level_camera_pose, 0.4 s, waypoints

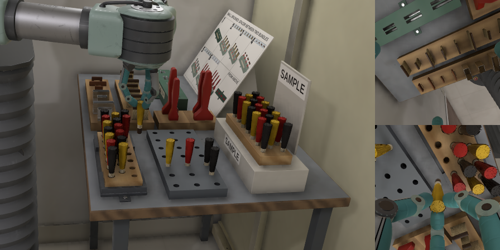R -70 412 1060, 1 100 0, -69 0 73, 14, tips 0 -15 146, 13 8 146, -13 7 145. L -83 309 1417, 0 100 0, 32 0 -95, 142, tips 0 82 147, 71 -41 147, -71 -41 147. Base. Camera 557, 4 40 92, 100 -10 0
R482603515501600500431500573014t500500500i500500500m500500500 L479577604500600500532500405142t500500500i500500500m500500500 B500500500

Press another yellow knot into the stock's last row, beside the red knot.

R476608508500600500431500573000t500515492i480487487m519489488
